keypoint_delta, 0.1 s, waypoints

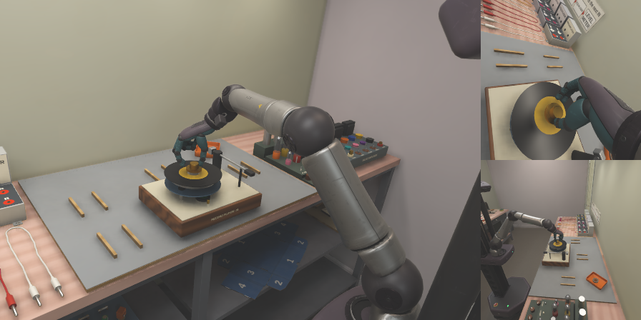R -100 462 975, 0 100 0, -100 0 6, 37, tips 6 17 124, 24 69 125, 7 69 125, -10 40 66, -22 39 60. Base. Camera 637, 4 41 91, 99 -11 0

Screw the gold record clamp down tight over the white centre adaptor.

R520499482492500501506500499t512508500i500500500m500500500r500501499l500501500 B500500501
